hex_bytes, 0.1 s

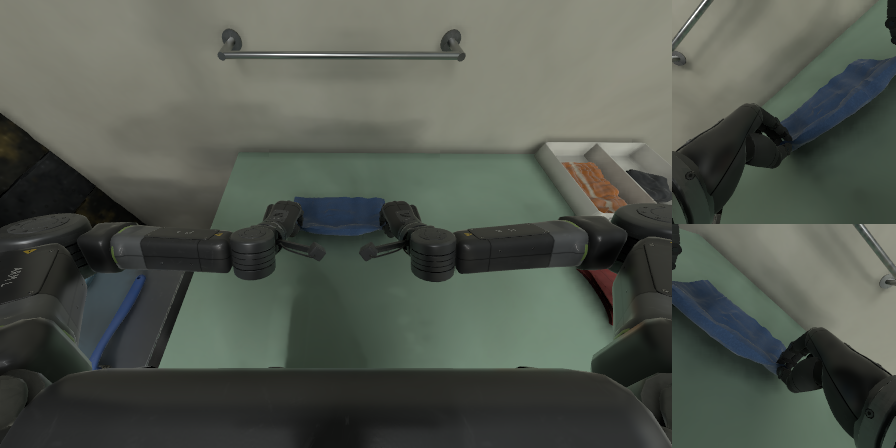R 129 495 315, -2 96 28, -11 -28 95, 0, tips 15 45 122, 20 57 126, 4 54 125, -12 49 122, -27 51 109. L -102 497 316, 3 96 28, -13 28 -95, 0, tips 15 -44 122, 21 -57 125, 4 -54 124, -12 -51 122, -28 -52 109. Base. Head 0 54. Camera 573, 0 84 55, 100 0 0

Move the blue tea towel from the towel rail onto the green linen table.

8117B082C7FD8087E4FFF80080080080080080080080080080080080080080080081485F82A800800800FFF800800800800800800800800800800800800800800800800800800800800
